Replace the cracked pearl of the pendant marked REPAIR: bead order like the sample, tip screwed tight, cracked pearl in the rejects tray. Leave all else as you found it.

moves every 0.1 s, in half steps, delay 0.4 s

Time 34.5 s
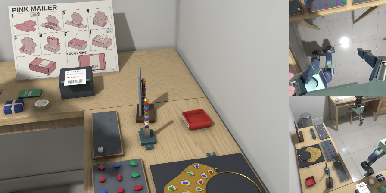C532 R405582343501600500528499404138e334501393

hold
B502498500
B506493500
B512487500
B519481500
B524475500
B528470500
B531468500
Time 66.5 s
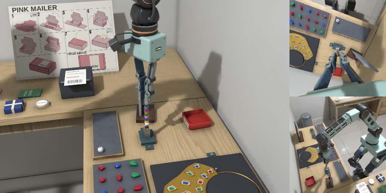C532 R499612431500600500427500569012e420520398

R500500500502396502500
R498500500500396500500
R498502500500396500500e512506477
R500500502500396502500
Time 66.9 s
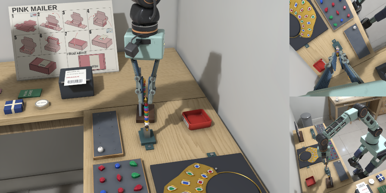C532 R499612431500600500400500503012e422520394

R500500500500396502500
R500500500502396502500
R500500500502396502500
R500502500500398502500
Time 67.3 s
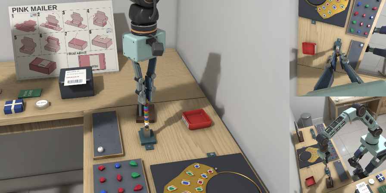C532 R498612431501600499427500431012e424521389

R500502502500396502500e516510476
R498500502502396502500
R500500500502398502500
R498500502502398500500
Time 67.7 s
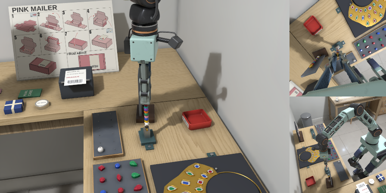C532 R499612431500600500497500400012e426522385

R498500502502398502500
R500500500500396502500e518518476
R500500500500396502500
R500500500502398502500
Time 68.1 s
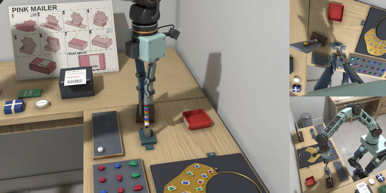C532 R499612431500600500569500427012e429524380

R500500500502396502500
R500500500500396500500
R500500502500398500500e516520480
R500500502500398500500
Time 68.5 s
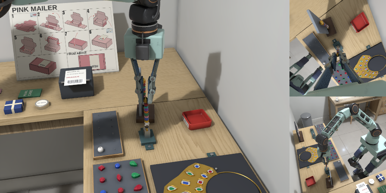C532 R499612431500600500600500497012e432527376

R500500500502396502500
R500500500502398502500
R500500500502398500500
R500500502502396500500e514524481
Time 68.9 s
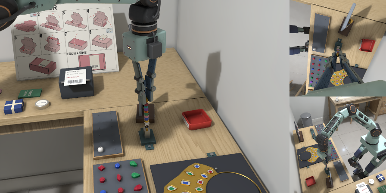C532 R499612431500600499572500569012e435531372

R500500502500396500500
R500500502500408502500
R500500500502430502500
R500500500502456500500
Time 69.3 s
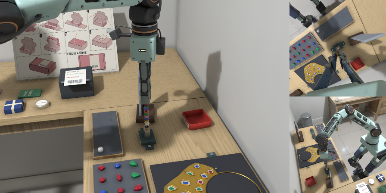C532 R499612431500600500503500600012e438535368

R500500500502480500500
hold
hold
R500500500500522500518
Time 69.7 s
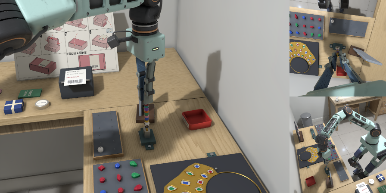C532 R499612431500600500445500583012e440539366

R498500500500548500500e499494504
R498500500500574500500
R500502500500594500500
R500500500500600498500
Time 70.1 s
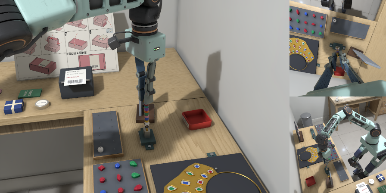C532 R499612431500600500442500582012e440540365

R500500500500602498500
R500500500500604500500e489484515
R500500500500602500500
R502500500500604500500
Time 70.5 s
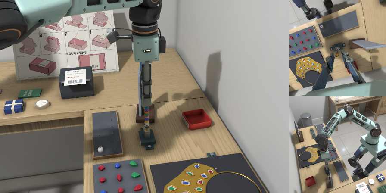C532 R499612431500600500498500600030e439537367

R500498500500602500500
R500498500498602500500
R500500498498604500500e489486517
R500500500500602498500
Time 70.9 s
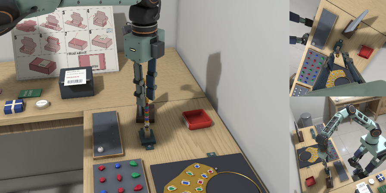C532 R499612431500600500570500572030e436532370

R500502500500604500500
R498500500500602500500
R500500500500602500500
R500498500498602500500e489492517
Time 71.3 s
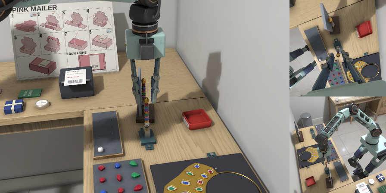C532 R499612431500600500600500501030e433528375

R500500500498604500500
R500502498498604498500
R500500498500604498500
R500498500500604498500
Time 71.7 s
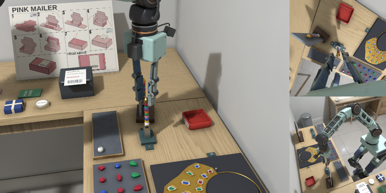C532 R499612431500600500572500431030e429525379

R500500500500602500500
R500500502500604500500e493496516
R502500500500604500500
R502500500498604500500
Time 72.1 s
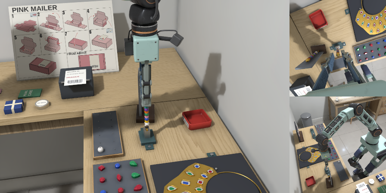C532 R498612431500600500502500400030e427523384

R500500500498602498500
R498500500500602498500
R500498498500602498500
R500500498500604500500e493498514
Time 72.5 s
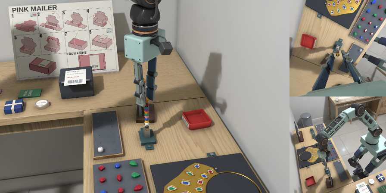C532 R499612431500600500430500429030e425522388

R500500500500602500500
R500500500498602500500
R500500500498600500500
R500500500500580500500
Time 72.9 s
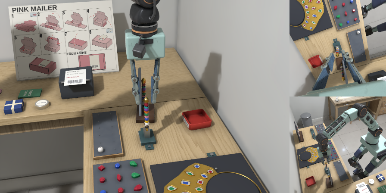C532 R499612431500600500400500499030e422520393

R500500500500556498500
R500500500500532498500
hold
hold
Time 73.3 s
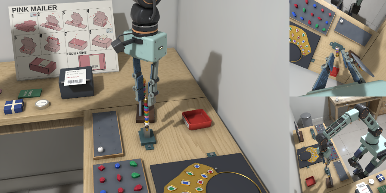C532 R499612431500600500426500567030e421520397

hold
R500500500498500500470
R500500500
hold
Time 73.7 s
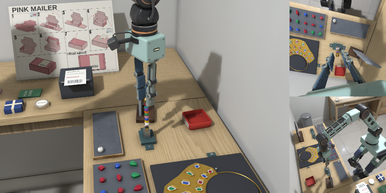C532 R499612431500600500441500581030e420520398

hold
hold
hold
R500500500500496500500
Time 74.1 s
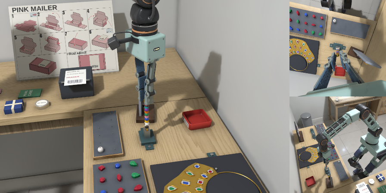C532 R499612431500600500441501581013e420520398

R500500500500476502500
R500500500502452502500
R500500500502426502500e508500478
R498500500500404500500
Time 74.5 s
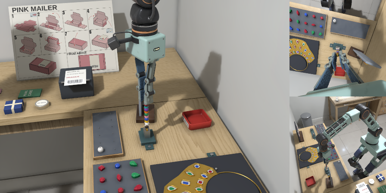C532 R499612431500600500441501581012e420520398

R498500500500394500500
R498500500502392502500
R500500500503390504500
R500500500500390502500
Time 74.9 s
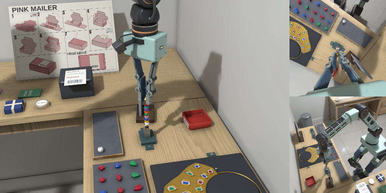C532 R499612431500600500412500547012e421520396

R500500502500390502500e513506475
R500500502500392502500
R500500500500392502500
R500500500502394500500
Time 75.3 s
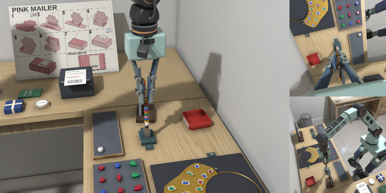C532 R499612431500600500405500468012e422520392

R500500500502392502500
R500500500502392502500e515512474
R500500500500390500500
R500498500500392500500
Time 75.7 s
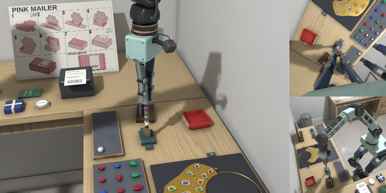C532 R499612431500600499460499408012e425522387

R500500500500394502500
R500502500500390502500
R500500500500390500500e515514474
R500498500500398500500
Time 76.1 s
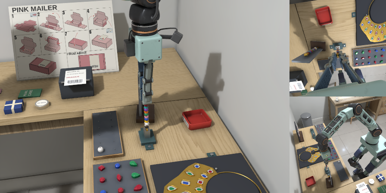C532 R499612431500600500539500408012e427523382

R500500500500414502500
R500500502502438502500
R500498502502468500500
R500496498
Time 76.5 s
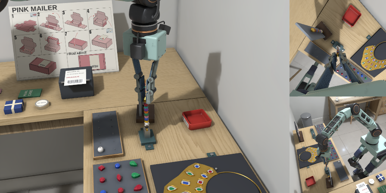C532 R499612431500600500594500466012e430526378

R498492500
R500490500
R500492500
R500494500
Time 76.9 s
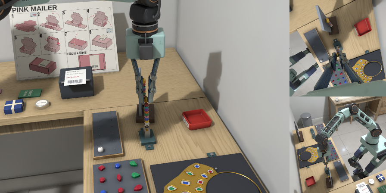C532 R499612431500600500600500504012e432528375

hold
hold
hold
R500496500
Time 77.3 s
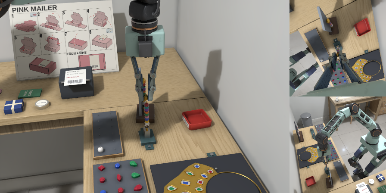C532 R499610431500600500600500504012e432527375

R500492500
R500490500
R498490500
R498488498
R495484497500502500500
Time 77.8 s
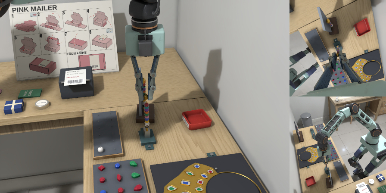C532 R499609431500600500600500504012e431527375

R490484492500510500500
R483486489498522500500
R478490484498528500500
R476494482500530500500
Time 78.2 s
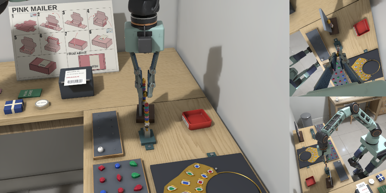C532 R498607431500600500600500504012e431526375

R476500482500530500500
R476506484500532502500
R478514484500534502500e482486489
R476520482500534500500e482486489
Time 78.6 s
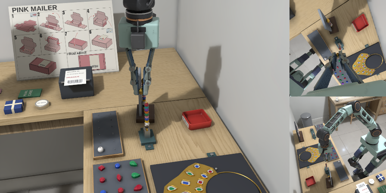C532 R495604428500600500600500490012e427522374

R476526484500534500500
R476530484500536500500
R479534486500536500500
R479536486498536500500
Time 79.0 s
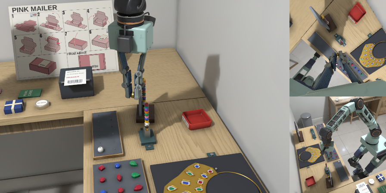C532 R490605425500600500594500466012e421518372

R479536486500536500500
R479536488500536500500
R481536488500536500500
R483538489500534500500
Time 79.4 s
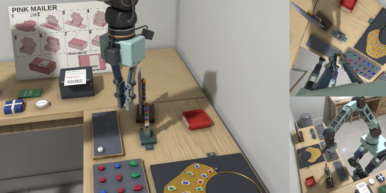C532 R485612421500600500581500442012e417515372

R485538489500534500500
R485536489500534500500
R486536493500532500500
R491534494498530500500
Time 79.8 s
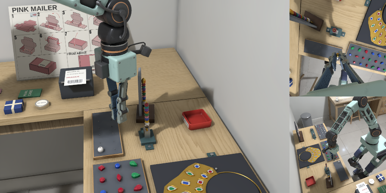C532 R480620419500600500562500422012e415514372

R493532495498530500500
R495526497500528500500
R497520496500522500500
R500518498500516498500
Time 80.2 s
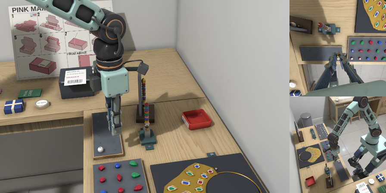C532 R477628417500600500540500408012e415513374

R500514500
R498508500500502500500
hold
R500502500
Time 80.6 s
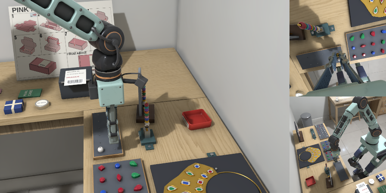C532 R476635416500600500520500402012e416514375

hold
hold
R502512500e511506492
R504524497e517512494
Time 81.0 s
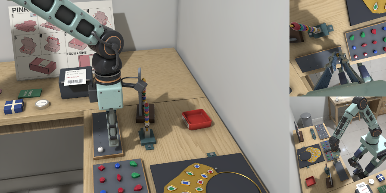C532 R476637416500600500517500401012e417515376

R502526498
R500520500
R500512500
R500504500
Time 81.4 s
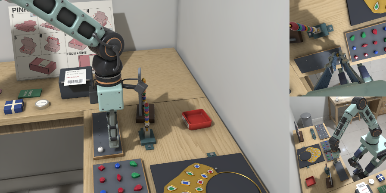C532 R476639416500600500517500401012e418516375

hold
hold
R500502500500500500512
hold
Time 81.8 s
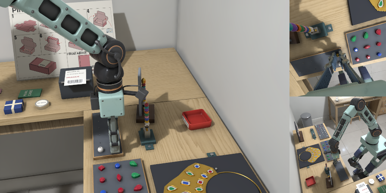C532 R476642415500600500517500401012e421517376

hold
hold
R500492500
R500476500
R505452503
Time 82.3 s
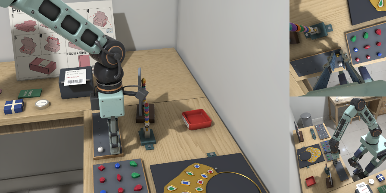C532 R476642415500600500517500401024e421517376

R512430510
R524412516
R533408522
R543408530
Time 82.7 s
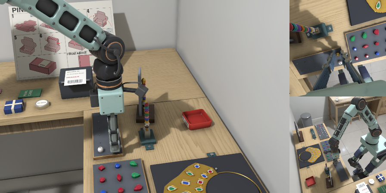C532 R476640415500600500517500401024e419516375

R550414537
R557432541
R565458546e553540522
R557496541
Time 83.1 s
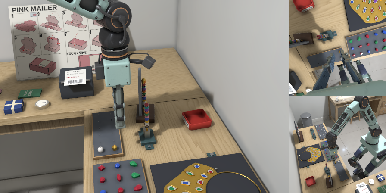C532 R482619419500600500517500401024e414513376

R539532529
R519546514
R507540505
R500526500
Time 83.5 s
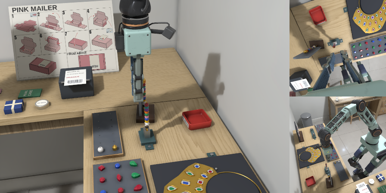C532 R495606428500600500517500401024e421518380

hold
hold
hold
hold
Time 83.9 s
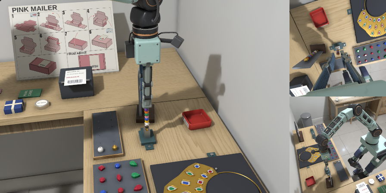C532 R499615431500600500517500401024e428524383

R504500499
R505500497
hold
hold
R500500500
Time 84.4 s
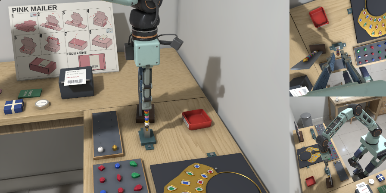C532 R498615431500600500517500401024e428524383

hold
R500500500500500500482
hold
hold
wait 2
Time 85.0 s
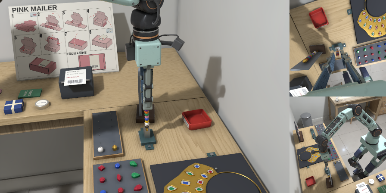C532 R499615430500600500517500401024e428524383

hold
R500498500
R500488500
R500476500
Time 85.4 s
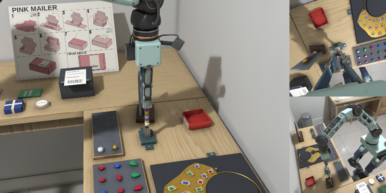C532 R499615430500600500517500401011e428524383

R500470500
R498468500
R487462498
R474462493
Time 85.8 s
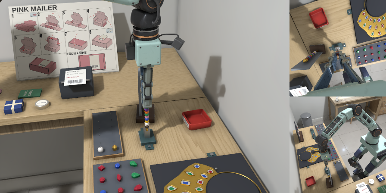C532 R499614430500600500517500401011e428524383

R456480486
R442506485
R438538486
R441566483
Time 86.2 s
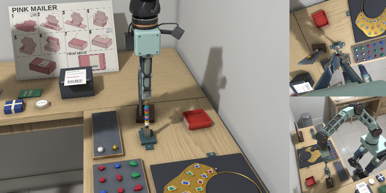C532 R499608430500600500517500401011e426522383

R448584484e489492486
R456588486
R465588491
R476580495
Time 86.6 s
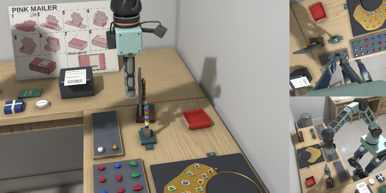C532 R487608427501600500517500401011e416514380

R487562497
R494538499
R498518498
hold
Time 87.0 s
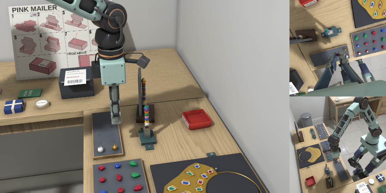C532 R478624425500600500517500401011e416514378

R500500500
hold
R500502500
R500514500
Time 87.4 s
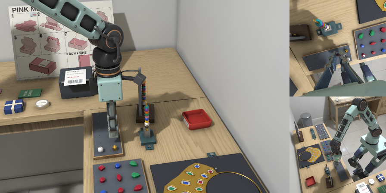C532 R475636424500600500517500401011e419516379

R498526500
R498526500
R500520500
R500510500
R500504500
